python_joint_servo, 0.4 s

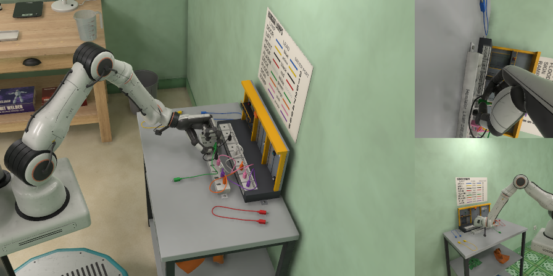R joints -25 45 104 89 -66 -80, 733 52 852, 28 -83 -49, 96 27 8, 0, tips 25 51 154, 27 79 157, 9 64 89, -15 61 79, -31 60 72. Torso joints 510. Base. Camera 66 -1074 2033, 37 66 -65, 89 -45 4
arm.servo_j([-0.429, 0.788, 1.819, 1.549, -1.152, -1.399])
arm.gripper.move(0.000)
arm.move_thumb(0.025, 0.051, 0.154)
arm.move_index(0.027, 0.079, 0.157)
arm.move_middle(0.009, 0.064, 0.089)
arm.move_ring(-0.015, 0.061, 0.079)
arm.move_little(-0.031, 0.060, 0.072)
torso.move(0.510)
base.move(0.000, 0.000, 0.000)

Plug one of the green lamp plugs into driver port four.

arm.servo_j([-0.441, 0.795, 1.801, 1.567, -1.155, -1.411])
arm.move_thumb(0.026, 0.060, 0.150)
arm.move_index(0.028, 0.069, 0.151)
arm.move_ring(-0.014, 0.062, 0.079)
arm.move_little(-0.031, 0.060, 0.071)
